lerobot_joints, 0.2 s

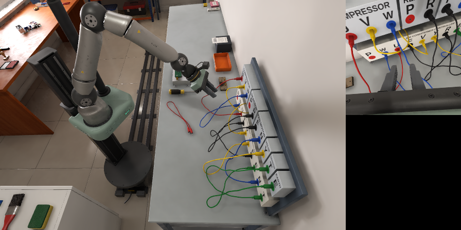R joints -56 25 -26 108 -37 7 -122, 581 323 1050, 68 20 -70, 26 -96 -1, 25. Torso joints 532. Base. Camera 809 -284 1710, -39 48 -79, 84 53 -10
{"j1.pos": -56.5, "j2.pos": 25.1, "j3.pos": -25.7, "j4.pos": 108.4, "j5.pos": -37.4, "j6.pos": 7.1, "j7.pos": -122.3, "grip.pos": 23, "t1.pos": 532.0, "forward.pos": 0.0, "left.pos": 0.0, "turn_left.pos": 0.0}

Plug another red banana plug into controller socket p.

{"j1.pos": -64.5, "j2.pos": 25.6, "j3.pos": -30.1, "j4.pos": 109.4, "j5.pos": -34.2, "j6.pos": 18.5, "j7.pos": -112.9, "grip.pos": 23, "t1.pos": 532.0, "forward.pos": 0.0, "left.pos": 0.0, "turn_left.pos": 0.0}
